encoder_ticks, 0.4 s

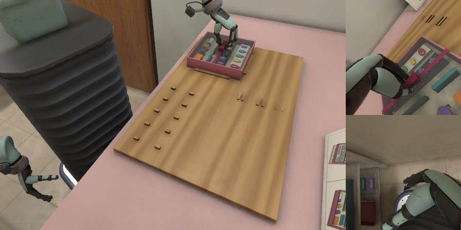R joints -27 13 -20 64 -142 1 -79, 135 -236 552, 67 57 -47, -5 -60 -80, 81, tips 13 -10 103, 18 89 104, 3 90 105. L joints -19 51 2 124 44 -74 62, 328 423 869, 1 4 -100, -96 -29 -2, 7, tips 12 -29 104, 18 -49 105, 4 -50 105. Torso joints 315. Base. Camera 661 -176 1255, -47 48 -74, 74 68 -2
1738,2194,1826,2774,428,2054,1153,81,13,-10,103,18,89,104,3,90,105,1827,2631,2070,3460,2544,1204,2759,7,12,-29,104,18,-49,105,4,-50,105,315,0,0,2048

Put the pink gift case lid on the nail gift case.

1737,2193,1827,2775,428,2055,1152,81,13,-10,103,18,89,104,3,90,105,1827,2633,2071,3462,2549,1200,2761,2,13,-31,104,18,-48,105,4,-49,105,314,0,0,2048
